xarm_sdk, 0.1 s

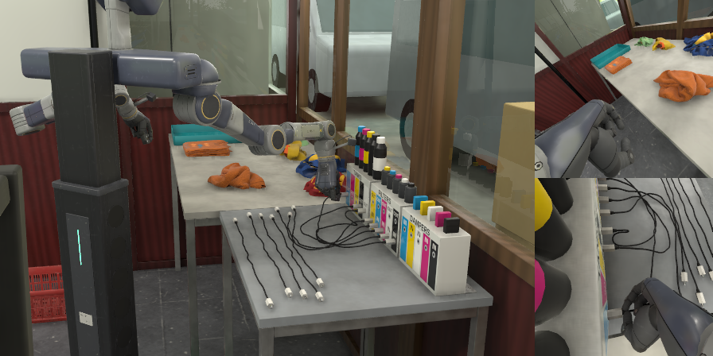R 646 -394 43, 53 -19 -83, -85 -9 -52, 0, tips 11 43 105, 19 55 107, 6 46 62, -10 44 56, -22 42 50. L 450 269 195, 11 -24 -97, -91 -42 0, 7, tips 18 -31 106, 18 -63 108, 7 -44 74, -10 -40 66, -21 -40 59. Base. Camera -1260 -1145 692, 84 46 -28, 48 -88 0
right.set_servo_cartesian([645.9, -393.8, 42.7, -147.6, -11.9, -91.7])
right.set_gripper_position(0)
right.move_thumb(11.1, 43.0, 105.1)
right.move_index(18.7, 55.1, 107.4)
right.move_middle(6.4, 45.8, 62.2)
right.move_ring(-10.1, 43.8, 55.5)
right.move_little(-22.1, 42.4, 50.5)
left.set_servo_cartesian([450.1, 269.3, 194.7, -179.8, -15.1, -65.2])
left.set_gripper_position(64)
left.move_thumb(17.7, -31.3, 106.1)
left.move_index(17.8, -63.3, 107.7)
left.move_middle(6.7, -43.8, 74.0)
left.move_ring(-10.2, -40.0, 66.1)
left.move_little(-21.0, -39.5, 59.1)
base.move(0.0, 0.0, 0.0)

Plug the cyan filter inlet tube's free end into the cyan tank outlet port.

right.set_servo_cartesian([652.1, -402.6, 49.4, -146.3, -12.8, -91.7])
right.set_gripper_position(5)
right.move_thumb(21.5, 64.1, 87.0)
right.move_index(25.2, 28.8, 87.8)
right.move_middle(6.4, 45.4, 61.3)
right.move_ring(-10.2, 43.8, 55.4)
right.move_little(-21.7, 42.4, 50.6)
left.set_servo_cartesian([451.4, 267.6, 194.3, -179.9, -15.0, -65.3])
left.set_gripper_position(61)
left.move_thumb(17.6, -30.8, 106.0)
left.move_index(18.2, -63.5, 108.3)
left.move_middle(6.6, -43.5, 73.2)
left.move_ring(-10.2, -40.0, 66.0)
left.move_little(-21.5, -39.6, 58.6)
base.move(0.0, -0.1, 0.0)
